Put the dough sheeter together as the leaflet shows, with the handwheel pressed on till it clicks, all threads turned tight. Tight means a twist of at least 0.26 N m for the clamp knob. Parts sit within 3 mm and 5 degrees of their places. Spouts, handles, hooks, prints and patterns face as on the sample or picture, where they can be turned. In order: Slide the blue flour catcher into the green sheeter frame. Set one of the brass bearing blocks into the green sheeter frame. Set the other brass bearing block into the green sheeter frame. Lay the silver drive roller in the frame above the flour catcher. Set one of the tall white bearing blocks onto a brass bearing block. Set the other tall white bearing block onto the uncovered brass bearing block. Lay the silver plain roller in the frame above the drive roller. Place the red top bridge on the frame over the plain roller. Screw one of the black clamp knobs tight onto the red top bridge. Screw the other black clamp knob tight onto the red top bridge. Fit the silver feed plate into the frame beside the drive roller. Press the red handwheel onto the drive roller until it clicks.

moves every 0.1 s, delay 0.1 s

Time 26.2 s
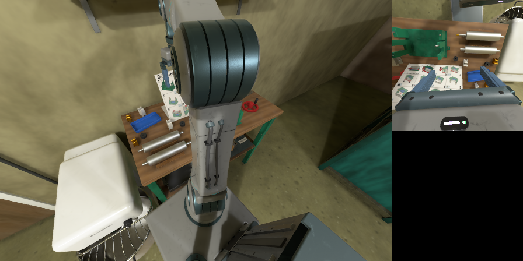C550 R481579378500600499421499439110e503525293 E462550

hold
R496504500
R490510501
R481521502500496500500
R472534501500490500500
R464542502500481500500
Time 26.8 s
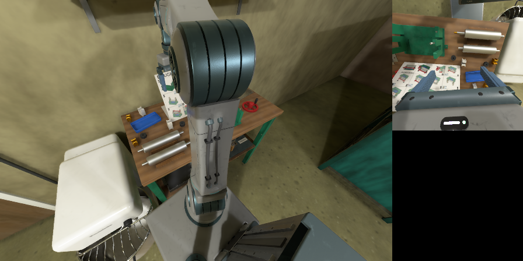C550 R475585379500600499424499435110e502526295 E462550

R458545505500471500500
R455544510500465500500
R454543512500462500500
R453541513501462501500
R452540513501463501500
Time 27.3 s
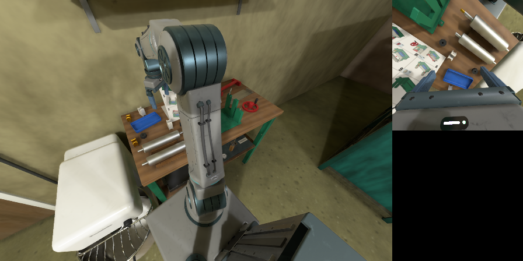C550 R452609383500600499472499404110e496529307 E462550

R452540513500463500500
R452540514500463500500
R451541515501463501500
R452542514501463501500
R455541514501469500500
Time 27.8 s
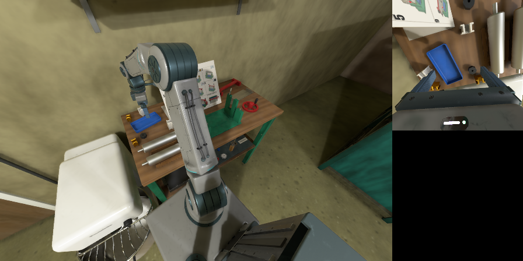C550 R426631390500600499541499409110e484541328 E462550

R458539513500479500500
R469535510500489501500
R483530506501496501500
R494521503
R498513501
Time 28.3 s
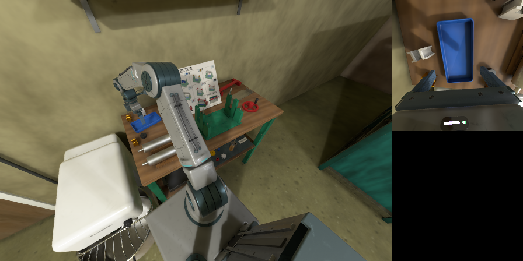C550 R410650395500600499565499424110e472556342 E462550

R500508501
R501503500500500500500
R501500500
hold
hold
R500502499
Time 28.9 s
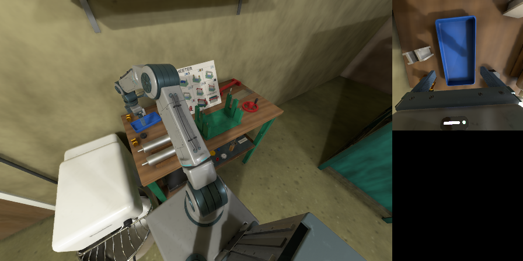C550 R410653395500600500565500424110e471558343 E462550

R501505498
R502510498
R502513497
R501515498
R500515499
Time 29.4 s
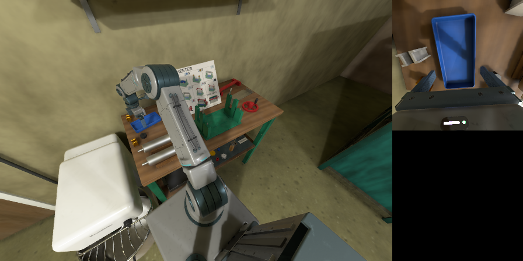C550 R411657394500600500565500424110e471559343 E462550

R500512499
R500508499
R500504500
hold
hold
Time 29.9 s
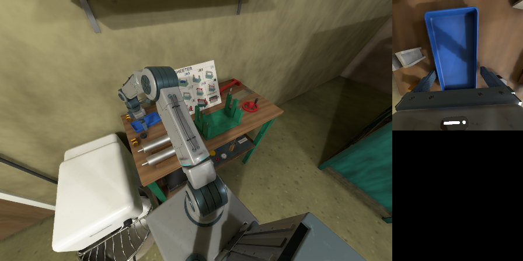C550 R411662394500600500565500424110e470561345 E462550

hold
R500499500500501500497
hold
R500500500500500500497
hold
R500500500500500500497
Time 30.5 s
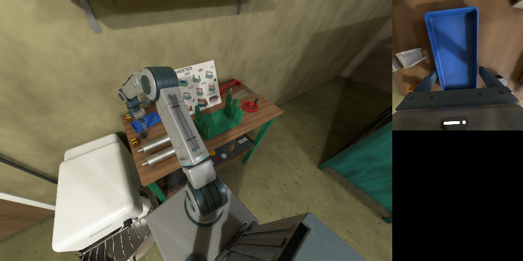C550 R410662394500600500564500423104e470561345 E462550

hold
R500500500500500500497
hold
R501500500500500500497
hold
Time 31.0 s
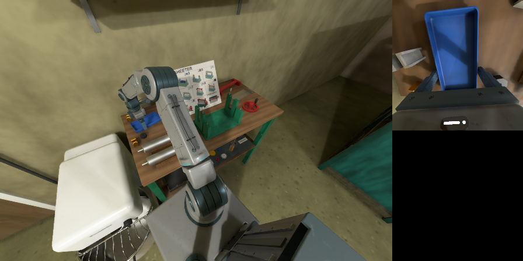C550 R410662394500600500564500423098e470561345 E462550

R500500500500500500497
hold
R500500500500500500497
hold
R500499500500500500497
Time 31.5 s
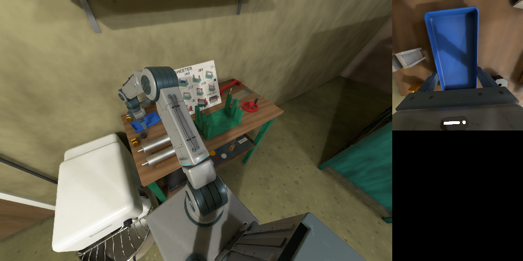C550 R411662394500600500564500423090e470561345 E462550

hold
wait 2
R501491499
R503481496
R511469487
R520462479
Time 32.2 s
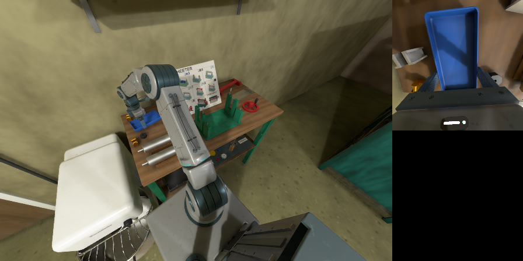C550 R412657392500600499564500423090e471559343 E462550

R531457472500501500500
R538458470500502500500
R545459476500502500500
R551461484500502499500
R556466495499503499500
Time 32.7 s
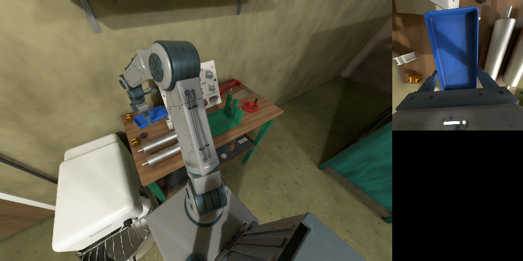C550 R431635379500600500562501422090e486539326 E462550

R558470505499503500500
R560474514499503500500
R561478519499503499500
R560483522500503499500
R560487525500503499500
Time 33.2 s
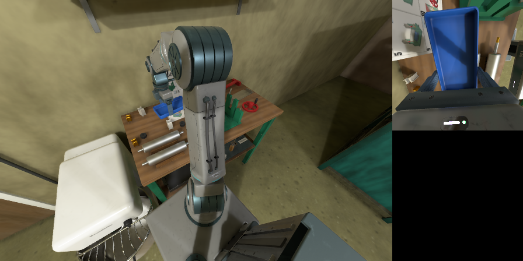C550 R462621384500600500558500418090e500530312 E462550

R561491525500503499500
R562495526500503500500
R561496526500503500500
R560496526500503499500
R559498523500503499500
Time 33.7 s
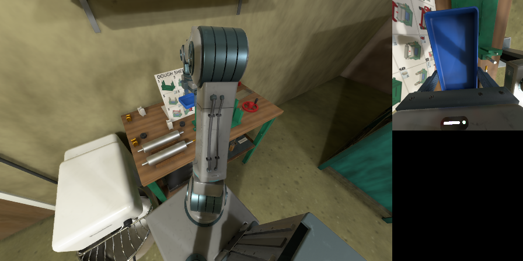C550 R495617398499600499553500415090e508531315 E462550

R556501517500503500500
R547508507
R536516497501502499500e514502500
R524527489e511500498
R517536485
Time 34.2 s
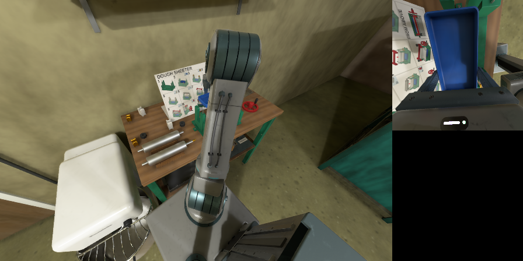C550 R520621402500600500549500413090e516534320 E462550

R509539488500500500500
R504535493
R501526497
R500518499
R500511500
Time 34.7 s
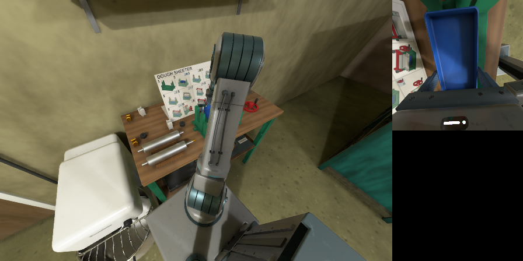C550 R524639398500600500549500413090e519535322 E462550

R500506500
R500502500
hold
hold
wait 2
R500503500
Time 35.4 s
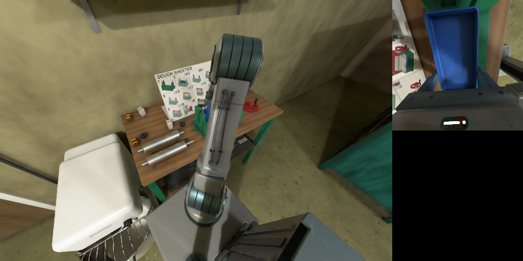C550 R524642398500600500549500413090e519536324 E462550

R499509501
R499516502
R499522502
R499525502
R499524502500500499500
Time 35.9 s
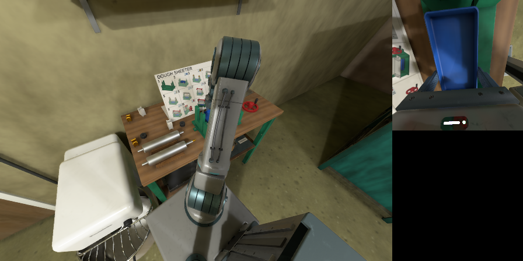C550 R523650399500600500549500413090e520538327 E462550

R499519501
R499512500
R500505500501500500500
hold
hold
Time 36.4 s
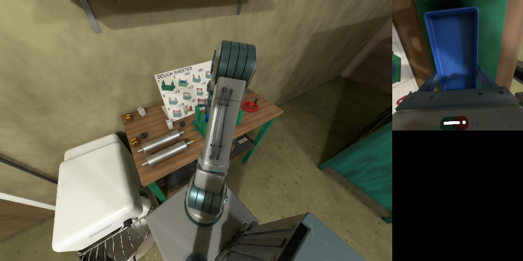C550 R523657399501600500549500413090e521541332 E462550

hold
R500500500
R500501500
R500503500
R500504500
R500504500
R500504500
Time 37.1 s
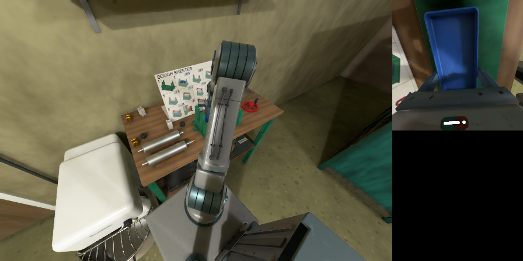C550 R523658399501600500549500413090e521542332 E462550

hold
R500501500
hold
hold
R500501500
R500502500
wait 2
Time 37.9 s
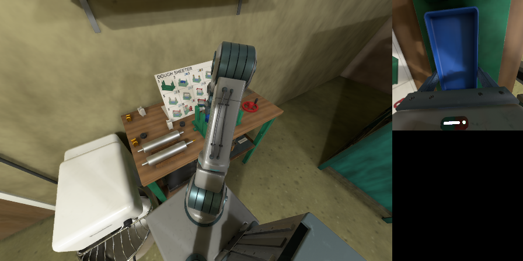C550 R523659399500600500549500413090e521542333 E462550

R500502500500500499513
R500501500
hold
hold
hold
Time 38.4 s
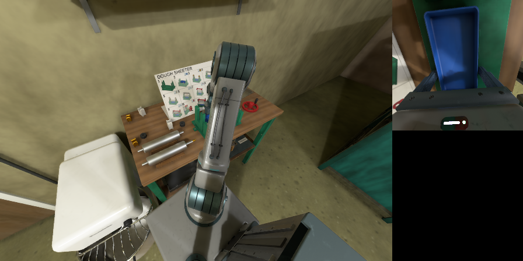C550 R523660399501600500549500413103e521543333 E462550

hold
hold
R500491500
R500480499
R499466496500501500500
R496454492500502500500
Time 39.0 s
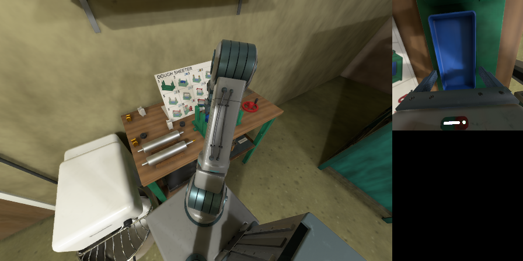C550 R523654399501600500549500413103e521541331 E462550

R490446486501505501500
R484445480501509501500
R475452477502515502500
R466462476502520503500
R455476475502523503500
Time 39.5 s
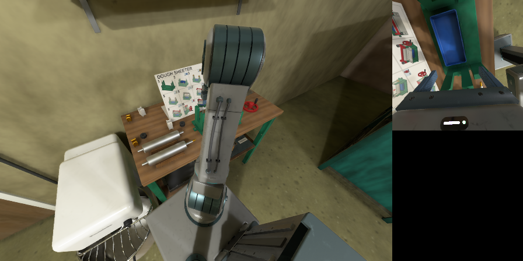C550 R514627390499600503532503405103e514530311 E462550

R446488476502525503500
R441500478502525504500
R440508479502524505500
R440514481502524505500
R440516481502524505500
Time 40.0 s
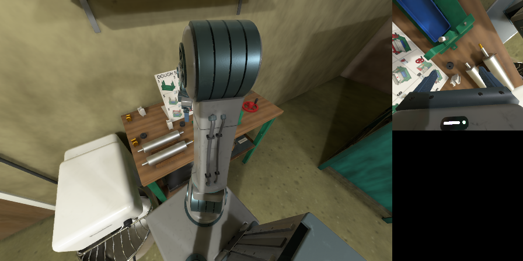C550 R484625378495600509487508401103e505526297 E462550

R440517481501523505500
R440516481501523506500
R440516481501523506500
R440517480501524506500
R440518481500524507500
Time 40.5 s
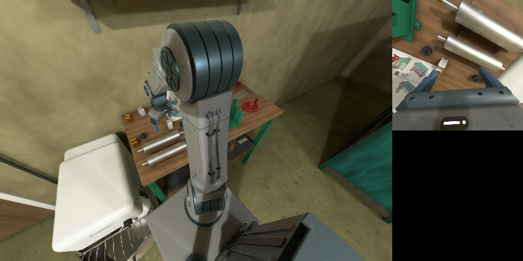C550 R452634367492599514446507416103e499526299 E462550

R440518481500523507500
R441517481500521506500
R443516481500517506500
R451515484500511504500
R461514488500506502500
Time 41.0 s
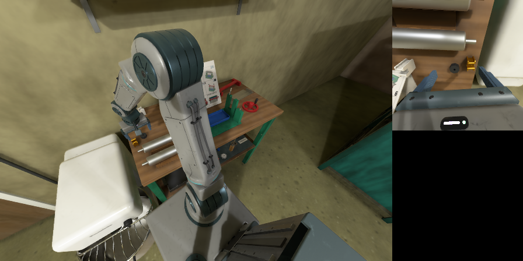C550 R421643357488598518419501441103e486531307 E462550

R476515492
R489515496
R497512499
R499509500
R500505500
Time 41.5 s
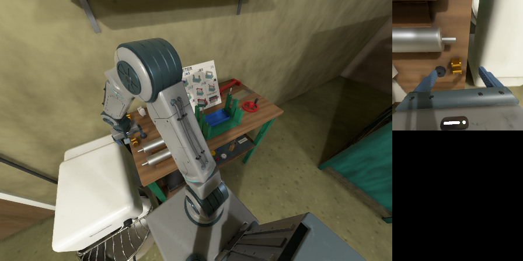C550 R412651354488598519417500444103e477535311 E462550

hold
hold
hold
hold
R501501500500500500460
R501503500500500500460
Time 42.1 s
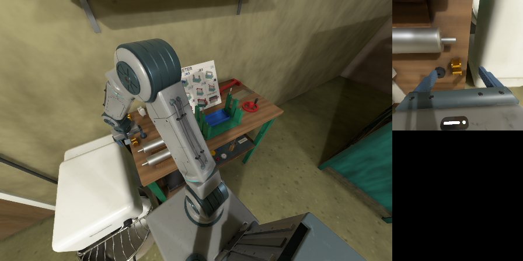C550 R412651354488597519417500444103e476535312 E462550

R502507501500500500460
R502510501500500500481
R502514501
R501515500
R500512500
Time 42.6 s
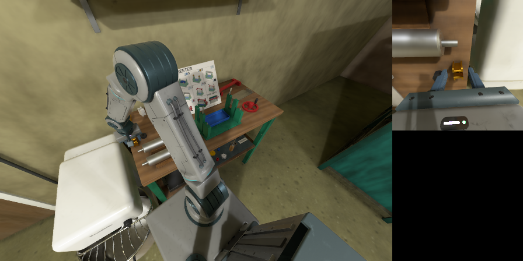C550 R413657355488597519417500444050e474536313 E462550

R500508500
R500504500
hold
hold
hold
R500500500500500500460
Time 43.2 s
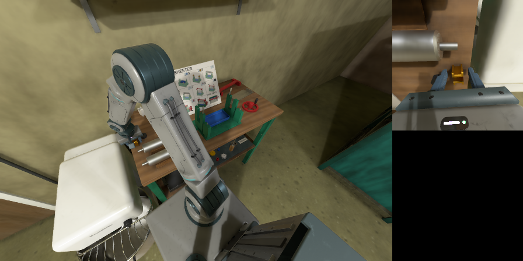C550 R412660355488597519417500444050e472538314 E462550

R500500500500500500460
R500500500500500500460
R500500500500500500490
R500500500500500500490
R500500500500500500490
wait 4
R502492501
R505483502
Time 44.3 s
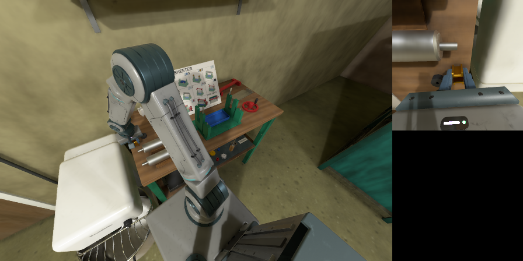C550 R412660355488597519417500444025e472538314 E462550

R517474506
R530469511
R544468516
R551470519
R555473520500501500500
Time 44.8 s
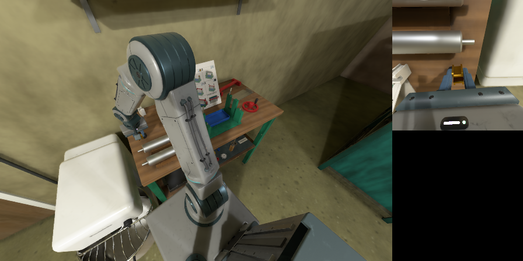C550 R424647359487597519417500444025e485531309 E462550

R555474521
R556474522500501499500
R556475522500501499500
R555475522500501500500
R555475522500501500500
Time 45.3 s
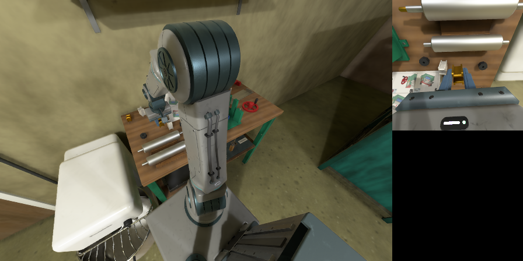C550 R454633370488598518416500445025e499526297 E462550

R556476523
R556478523500501499500
R556480524501502499500
R557482525
R558486525500501500500
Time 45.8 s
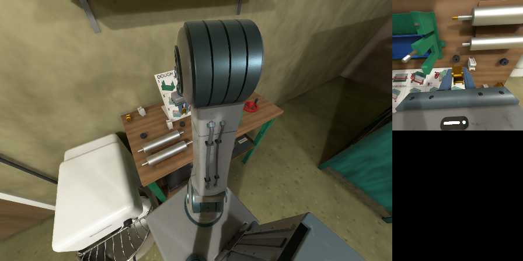C550 R484620383488597519415500447025e505525293 E462550

R558489525
R559492524500501499500
R559494523500502499500e516506522
R560498523
R561500523
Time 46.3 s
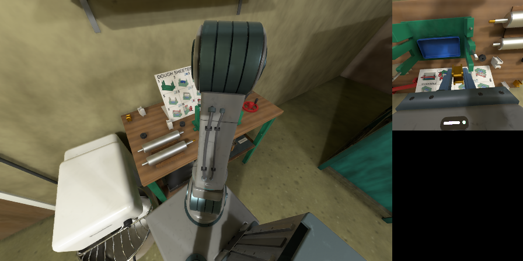C550 R516615396488598519414500449025e511527303 E462550

R558500525501501500500
R556500526
R551500526
R544501525500501500500
R532502520
